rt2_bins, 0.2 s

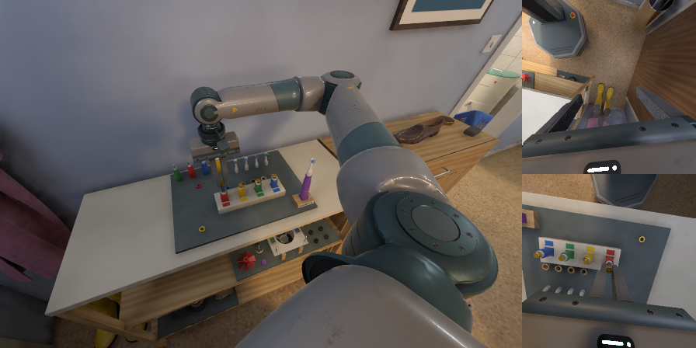R 523 -276 128, 0 0 -100, 40 92 0, 13. L 470 480 256, 0 0 -100, 0 100 0, 128. Base. Head -44 44. Camera 114 -56 599, 51 -50 -70, -70 -72 0

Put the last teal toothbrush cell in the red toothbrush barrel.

0 128 128 121 128 128 128 255 128 128 128 128 128 128 0 128 128 128 128 128
